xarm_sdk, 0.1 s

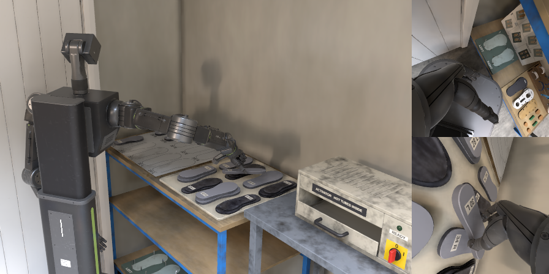R 285 -630 901, 11 -63 -77, 91 37 -18, 31, tips 13 9 105, 13 69 106, 6 38 53, -9 35 47, -18 35 43. L 155 11 471, -3 -88 -48, -53 -39 75, 81, tips 13 10 103, 18 -89 104, 3 -90 105, -10 -90 102, -24 -88 86. Base. Camera -1619 -1105 1804, 88 30 -36, 32 -95 0
right.set_servo_cartesian([285.0, -630.4, 901.5, -166.7, 37.9, 120.6])
right.set_gripper_position(330)
right.move_thumb(12.6, 9.4, 104.6)
right.move_index(13.4, 68.9, 105.6)
right.move_middle(5.7, 37.6, 52.8)
right.move_ring(-8.8, 35.4, 47.3)
right.move_little(-18.3, 34.8, 42.6)
left.set_servo_cartesian([154.6, 10.5, 470.6, 122.7, -27.0, -18.2])
left.set_gripper_position(850)
left.move_thumb(12.7, 10.4, 103.3)
left.move_index(17.7, -89.0, 104.3)
left.move_middle(3.4, -89.5, 105.2)
left.move_ring(-10.5, -90.1, 102.1)
left.move_little(-23.6, -87.9, 85.7)
base.move(0.0, 0.0, 0.0)

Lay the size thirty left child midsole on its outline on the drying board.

right.set_servo_cartesian([270.7, -601.1, 898.6, -174.4, 38.1, 110.8])
right.set_gripper_position(172)
right.move_thumb(13.1, 22.7, 103.4)
right.move_index(14.1, 55.8, 104.4)
right.move_middle(5.7, 37.7, 52.8)
right.move_ring(-9.0, 35.6, 47.2)
right.move_little(-18.0, 34.9, 42.5)
left.set_servo_cartesian([154.4, 10.4, 470.6, 122.6, -27.0, -18.1])
left.move_thumb(12.6, 10.3, 103.3)
left.move_ring(-10.6, -90.1, 102.1)
left.move_little(-23.7, -87.9, 85.7)
base.move(-0.1, 0.0, 0.0)
